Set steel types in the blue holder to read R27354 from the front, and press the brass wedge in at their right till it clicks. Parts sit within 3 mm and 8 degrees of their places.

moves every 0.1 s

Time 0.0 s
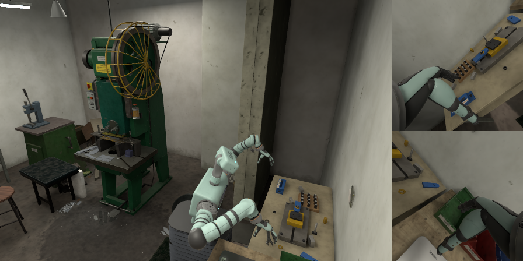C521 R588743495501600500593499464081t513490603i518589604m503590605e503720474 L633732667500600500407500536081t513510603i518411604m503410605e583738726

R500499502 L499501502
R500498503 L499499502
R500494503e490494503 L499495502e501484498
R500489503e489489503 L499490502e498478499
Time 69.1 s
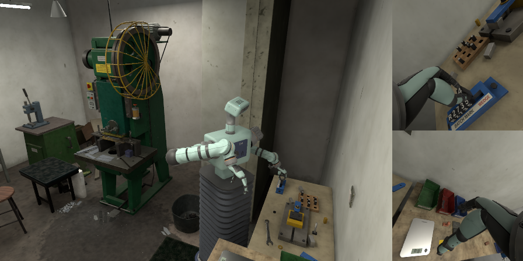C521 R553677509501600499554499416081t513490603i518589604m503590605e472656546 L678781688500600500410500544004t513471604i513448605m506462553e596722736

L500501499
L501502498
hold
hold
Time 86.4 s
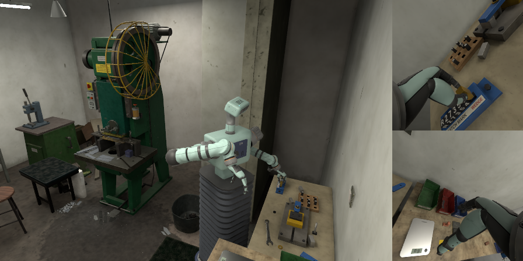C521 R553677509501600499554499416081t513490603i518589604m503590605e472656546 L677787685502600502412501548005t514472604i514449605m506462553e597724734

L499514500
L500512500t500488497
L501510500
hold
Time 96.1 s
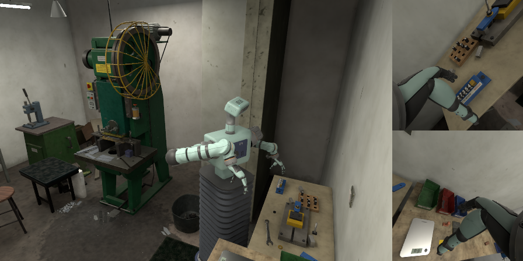C521 R553677509501600499554499416081t513490603i518589604m503590605e472656546 L667764693484598509414482547081t513511603i518410604m504411605e593712741

done
